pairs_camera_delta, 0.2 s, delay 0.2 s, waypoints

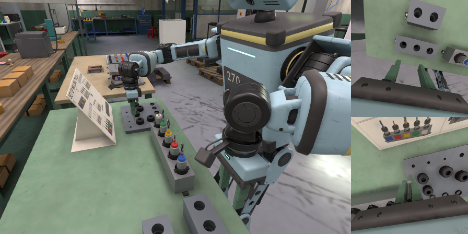R -206 -27 995, -1 88 48, -31 -46 83, 11. L 120 163 442, 0 88 48, -31 -46 83, 46. Base. Camera 1413, 1 -88 -48

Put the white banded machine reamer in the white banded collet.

R: position x=+40 y=-20 z=-24 rotation rx=+0.2 ry=+0.3 rz=-0.1 grip=-11 | L: position x=+0 y=+0 z=+0 rotation rx=+0.0 ry=-0.6 rz=-0.2 | base forward=+0 left=+0 turn_left=+0.0
